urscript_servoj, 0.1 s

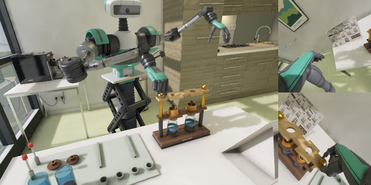R joints 72 47 -70 122 44 -91 73, 474 -113 1017, 0 0 -100, 100 -9 0, 10, tips 12 29 125, 20 64 125, 7 44 70, -10 40 62, -22 40 56. L joints 88 98 -56 103 93 -81 6, 410 489 1205, -1 0 -100, -100 1 1, 96, tips 15 12 123, 21 -106 124, 4 -106 125, -13 -107 122, -28 -104 102. Torso joints 307. Base. Camera 952 -597 1309, -74 55 -38, 62 79 -5
servoj([1.2596, 0.8168, -1.2272, 2.1221, 0.7613, -1.5805, 1.2723]) # right
rq_move(229) # right
set_thumb([0.012, 0.029, 0.125]) # right
set_index([0.020, 0.064, 0.125]) # right
set_middle([0.007, 0.044, 0.070]) # right
set_ring([-0.010, 0.040, 0.062]) # right
set_little([-0.022, 0.040, 0.056]) # right
servoj([1.5353, 1.7032, -0.9762, 1.7974, 1.6314, -1.4122, 0.1105]) # left
rq_move(0) # left
set_thumb([0.015, 0.012, 0.123]) # left
set_index([0.021, -0.106, 0.124]) # left
set_middle([0.004, -0.106, 0.125]) # left
set_ring([-0.013, -0.107, 0.122]) # left
set_little([-0.028, -0.104, 0.102]) # left
set_torso([0.307])
set_base([0.000, 0.000, 0.0000])

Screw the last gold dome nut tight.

servoj([1.2603, 0.8159, -1.2269, 2.1222, 0.7625, -1.5826, 1.2729]) # right
rq_move(255) # right
set_thumb([0.018, 0.039, 0.121]) # right
set_index([0.016, 0.055, 0.122]) # right
set_middle([0.006, 0.044, 0.070]) # right
set_little([-0.022, 0.040, 0.055]) # right
set_base([0.000, 0.000, -0.0003])
